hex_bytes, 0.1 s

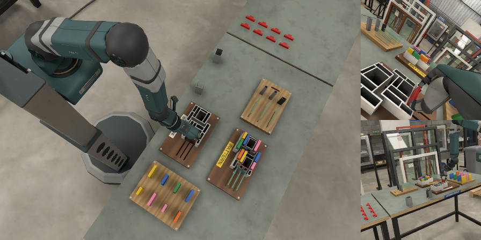R 67 1013 291, 14 99 5, 85 -9 -52, 24, tips 15 19 124, 15 73 125, 7 44 63. Base. Camera 1960, 2 94 33, 100 -2 0

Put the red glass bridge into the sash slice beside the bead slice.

80180180C800800800E6E800800800800800800800800800800800800
